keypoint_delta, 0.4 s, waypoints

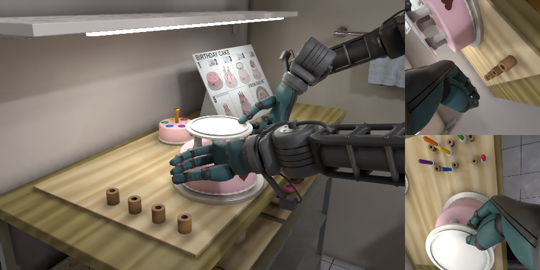R 103 274 831, -93 31 -18, 29 95 15, 0, tips 14 38 124, 24 54 125, 5 52 125, -10 43 55. L -41 294 584, -96 23 -14, 8 -25 -97, 0, tips 15 -42 124, 22 -52 126, 4 -51 125, -13 -51 122. Base. Camera 1288, 0 34 94, 100 0 0

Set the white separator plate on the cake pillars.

R501500500499496499501504501t500496500i500503500m500503500r500500500 L500500500t501496499i500503499m500500500r500500500 B500500500
